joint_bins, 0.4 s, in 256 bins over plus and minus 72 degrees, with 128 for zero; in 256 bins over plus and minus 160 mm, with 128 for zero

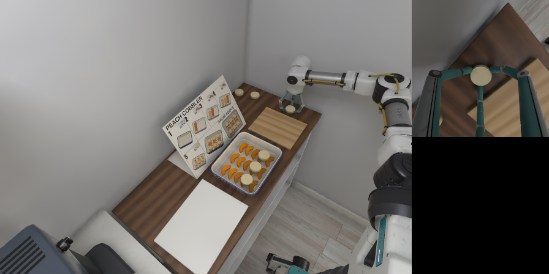R joints 94 87 -104 84 86 -79 -98, 423 -739 14, -2 -9 -100, -10 99 -9, 48, tips 0 -28 199, 27 16 199, -27 16 199. Torso joints 343. Base. Camera 301 316 989, 36 -53 -77, -87 -48 -7

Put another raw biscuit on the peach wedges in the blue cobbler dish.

134 130 137 143 126 111 139 49 128 128 128 128 128 128 128 129 128 128 128 128 128
